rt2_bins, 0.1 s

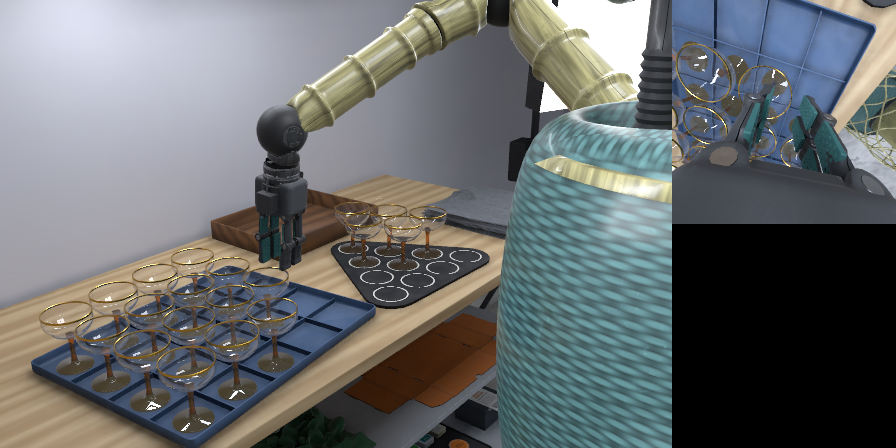R 675 13 161, 10 1 -99, -98 -15 -10, 36. Camera -215 770 631, 66 -67 -34, -72 -69 -3

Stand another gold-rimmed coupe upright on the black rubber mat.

0 128 128 127 128 128 128 174
